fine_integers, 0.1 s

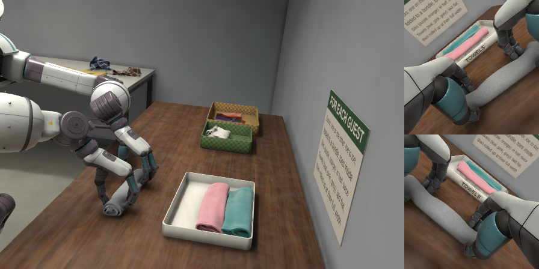R 818 -291 830, 5 -1 -100, 99 12 4, 38, tips 21 29 154, 30 87 155, 6 87 155. L 825 -127 830, 5 -1 -100, -98 19 -5, 37, tips 22 -30 153, 30 -88 154, 6 -88 154. Base. Camera 1151 -1237 1402, -10 94 -33, 99 14 9
81792,-29115,83015,20591,23229,404,3785,2120,2853,15350,2967,8680,15499,600,8678,15486,82506,-12663,83026,-19831,23957,-515,3748,2177,-2990,15338,2979,-8754,15440,604,-8802,15429,0,0,0

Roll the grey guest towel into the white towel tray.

81791,-29119,83011,20585,23210,375,2691,2221,3795,15193,2967,7819,15342,600,8353,15378,82501,-12662,83004,-19833,23935,-477,2133,2227,-4169,15034,2979,-7894,15246,604,-8345,15284,-1,13,0
